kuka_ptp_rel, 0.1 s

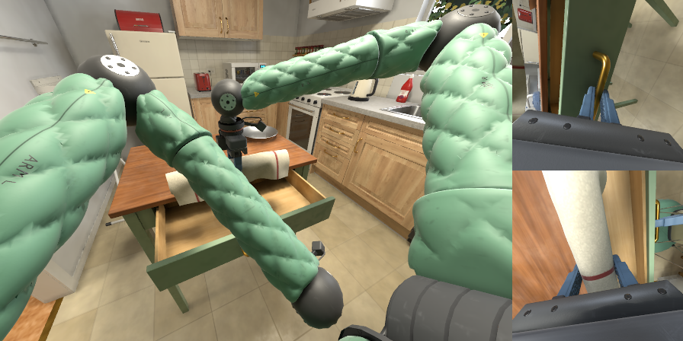R joints 134 45 -122 127 -65 75 -21, 587 -168 948, 0 -1 -100, -100 0 0, 52. L joints 113 -17 -112 136 60 -108 66, 395 -185 786, 85 2 -53, -53 -1 -85, 12. Torso joints 460. Base. Camera 142 -41 1239, 76 -34 -55, -41 -91 0

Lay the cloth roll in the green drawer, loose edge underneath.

R: PTP_REL {A1 -0.72, A2 -0.06, A3 -0.48, A4 0.41, A5 -1.03, A6 -0.79, A7 0.45}
R: GRIP(42.4)
L: GRIP(0.4)
